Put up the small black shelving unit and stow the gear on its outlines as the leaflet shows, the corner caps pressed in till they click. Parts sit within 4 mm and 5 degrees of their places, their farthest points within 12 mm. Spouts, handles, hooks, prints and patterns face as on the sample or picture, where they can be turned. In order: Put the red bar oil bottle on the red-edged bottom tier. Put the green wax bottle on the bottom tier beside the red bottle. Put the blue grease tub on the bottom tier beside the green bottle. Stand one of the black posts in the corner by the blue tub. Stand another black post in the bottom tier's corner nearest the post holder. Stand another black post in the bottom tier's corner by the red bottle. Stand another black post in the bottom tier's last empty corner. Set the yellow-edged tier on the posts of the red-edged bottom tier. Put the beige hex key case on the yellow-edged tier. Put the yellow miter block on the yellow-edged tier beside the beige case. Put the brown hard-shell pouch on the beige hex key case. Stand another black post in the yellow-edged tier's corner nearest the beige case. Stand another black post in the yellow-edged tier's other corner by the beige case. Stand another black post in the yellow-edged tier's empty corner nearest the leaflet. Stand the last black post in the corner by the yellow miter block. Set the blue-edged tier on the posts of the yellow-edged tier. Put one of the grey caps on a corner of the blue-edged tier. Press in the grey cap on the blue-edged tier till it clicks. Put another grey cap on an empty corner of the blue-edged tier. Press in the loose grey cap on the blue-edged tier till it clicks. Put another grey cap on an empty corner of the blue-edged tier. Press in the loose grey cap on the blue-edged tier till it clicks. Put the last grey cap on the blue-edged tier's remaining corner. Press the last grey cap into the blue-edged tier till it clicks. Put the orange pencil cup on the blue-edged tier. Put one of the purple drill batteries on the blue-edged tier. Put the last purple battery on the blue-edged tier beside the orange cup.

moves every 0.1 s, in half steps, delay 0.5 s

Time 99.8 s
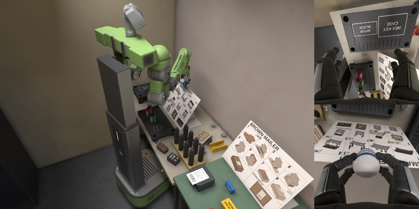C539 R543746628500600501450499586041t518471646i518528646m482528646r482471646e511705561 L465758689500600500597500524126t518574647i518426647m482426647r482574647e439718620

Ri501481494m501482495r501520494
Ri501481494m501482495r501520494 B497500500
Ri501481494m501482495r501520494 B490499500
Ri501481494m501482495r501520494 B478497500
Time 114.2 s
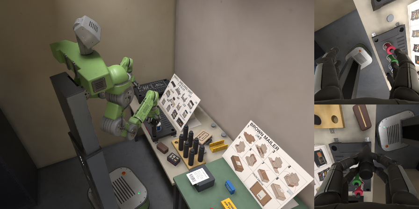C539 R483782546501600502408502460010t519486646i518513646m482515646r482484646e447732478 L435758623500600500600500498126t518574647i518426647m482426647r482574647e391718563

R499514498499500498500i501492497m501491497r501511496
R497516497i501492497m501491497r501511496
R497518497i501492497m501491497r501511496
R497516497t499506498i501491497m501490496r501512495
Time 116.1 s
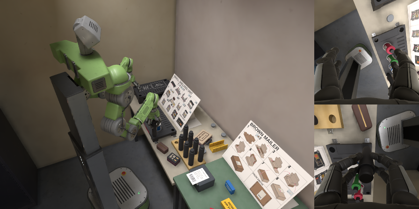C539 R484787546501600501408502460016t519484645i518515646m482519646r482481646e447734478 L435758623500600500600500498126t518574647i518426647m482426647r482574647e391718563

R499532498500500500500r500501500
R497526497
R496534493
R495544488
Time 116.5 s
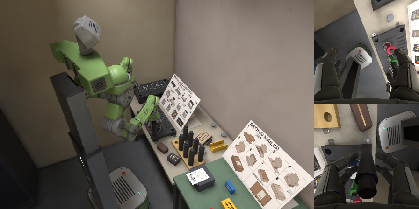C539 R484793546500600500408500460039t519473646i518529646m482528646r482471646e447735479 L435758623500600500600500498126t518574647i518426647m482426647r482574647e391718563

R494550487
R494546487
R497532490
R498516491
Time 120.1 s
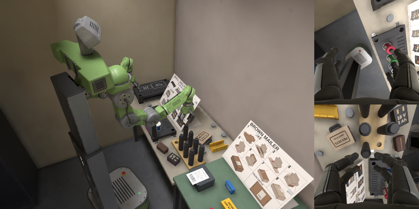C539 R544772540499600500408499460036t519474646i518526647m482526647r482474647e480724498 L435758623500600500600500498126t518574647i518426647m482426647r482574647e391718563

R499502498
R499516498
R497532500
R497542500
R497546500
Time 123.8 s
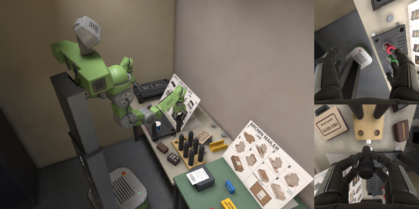C539 R529779554501600499408500460014t519484646i518514646m482513646r482486646e474727501 L435758623500600500600500498126t518574647i518426647m482426647r482574647e391718563

hold
R500504497
Re505508503
hold
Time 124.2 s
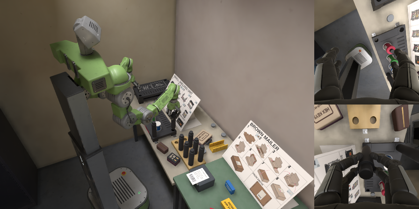C539 R521781563501600500408501460014t519484646i518514646m482513646r482486646e470727504 L435758623500600500600500498126t518574647i518426647m482426647r482574647e391718563

hold
hold
hold
hold
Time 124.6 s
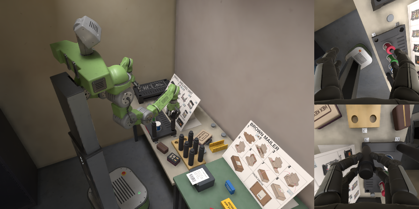C539 R521782563501600500408501460014t519484646i518514646m482513646r482486646e470727504 L435758623500600500600500498126t518574647i518426647m482426647r482574647e391718563

Rt499508497m501491497r501511496
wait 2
R497504497
R497510497
R499514498
R500514500
R499516498
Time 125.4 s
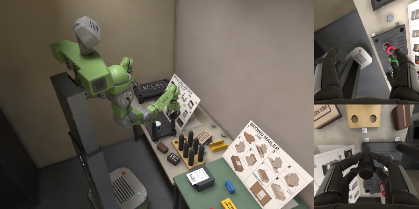C539 R521782563501600500408501460014t519485646i518515646m482513646r482486646e470728504 L435758623500600500600500498126t518574647i518426647m482426647r482574647e391718563

R499516498
R497516497
R498514494498500501500
hold
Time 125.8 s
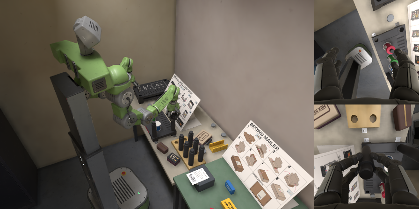C539 R520784563501600500408501460014t519485646i518515646m482513646r482486646e470729504 L435758623500600500600500498126t518574647i518426647m482426647r482574647e391718563

hold
R498506494t499505498i501491497m501493498r501508498
R496502495t500502499i500497499m500498499r500503499
R496500495t500499500i500501500m500501500r500499500
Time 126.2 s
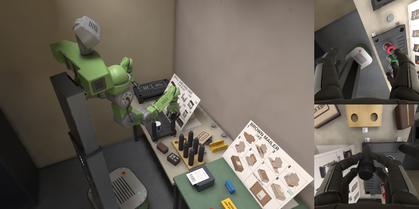C539 R521786563501600500408501460013t519485645i518514646m482513646r482486646e470729504 L434758623500600500600500498126t518574647i518426647m482426647r482574647e391718563

Rt500499500i500501500m500501500r500499500
R497502497t500498500i500502500m500502500r500498500
R499506496t500498500i500502500m500502500r500498500
R500520497t499494500i500506500m500508500r500494500
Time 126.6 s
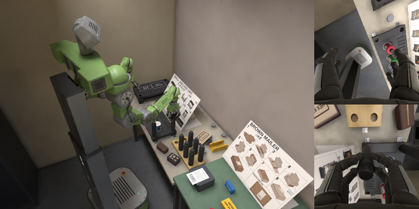C539 R521786563501600500408501460013t519485645i518514646m482513646r482486646e470729504 L435758623500600500600500498126t518574647i518426647m482426647r482574647e391719563

R500536497t499488500i500511500m500514500r500489500
R500546500501500502500t499490501r500488500
R501550502t500496500m500507500r500493500
R500542500t500500501r500498500
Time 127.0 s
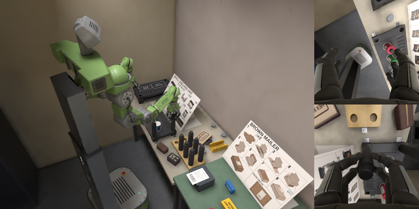C539 R521786563501600500408501460017t519483646i518516646m482515646r482483646e470729504 L435758623500600500600500498126t518574647i518426647m482426647r482574647e391718563

R499532498r500501500
R499526496
R495532491m500500501
R491546486
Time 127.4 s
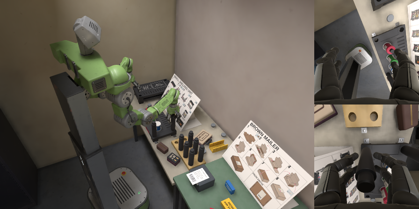C539 R521793563500600500408500460037t518472646i518525646m482526646r482473646e470730504 L435758623500600500600500498126t518574647i518426647m482426647r482574647e391718563

R490558485
R491554486m500499500
R494536489
R495518491
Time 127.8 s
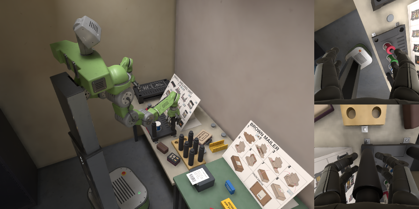C539 R521799563501600500408501460040t518472647i518528646m482528646r482471646e471731505 L435758623500600500600500498126t518574647i518426647m482426647r482574647e391718563

R498498494
R499480496
R500464497
R499462498
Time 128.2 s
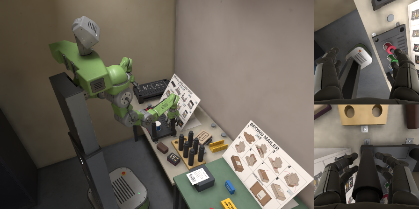C539 R521802563501600501408502460040t518472647i518528646m482529647r482472646e471732504 L434758623500600500600500498126t518574647i518426647m482426647r482574647e391718563

R496474498
hold
R499496498
hold
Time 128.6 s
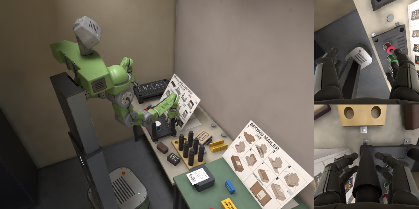C539 R521801563500600500408500460040t518472647i518528646m482528647r482472646e471732504 L435759623500600500600500498126t518574647i518426647m482426647r482574647e391719563

hold
hold
hold
R497476497
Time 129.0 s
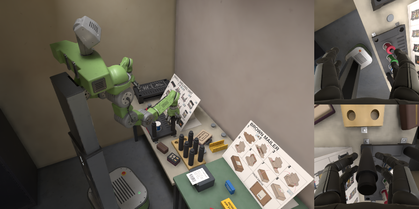C539 R521796563500600500408500460040t518472647i518528646m482528647r482472646e470731504 L434758623500600500600500498126t518574647i518426647m482426647r482574647e391718563

R497450497
R500418497e503486503
R501400492e507480505
R509394470
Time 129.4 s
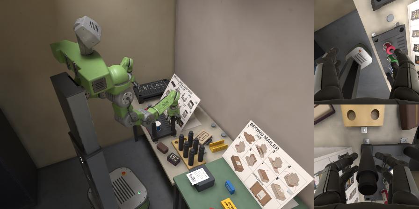C539 R521796563500600500408500460040t518472647i518528646m482528647r482472646e470731504 L435758623500600500600500498126t518574647i518426647m482426647r482574647e391718563

R515408443t500502500i500498501m500498500r500502501
R524442416t500504499i500496500m500495499r500504500
R528474396t500501500i500499500m500499500r500501500
R531498384
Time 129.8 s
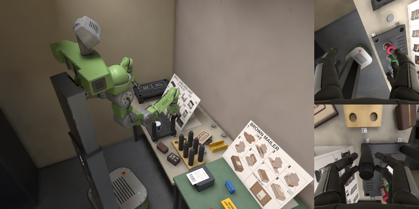C539 R521787562500600500408500460040t518472647i518528646m482528647r482472646e470729504 L435758623500600500600500498126t518574647i518426647m482426647r482574647e391718563

R531508384t500499500i500501500m500501500
R529514385
R529514391
R523512411r500501500
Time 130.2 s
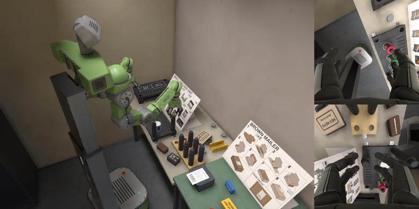C539 R524769553501600501408501460036t518474647i518526647m482526647r482473647e470725500 L435758623500600500600500498126t518574647i518426647m482426647r482574647e391718563

R516512435
R508516465
R503516487
R499510498
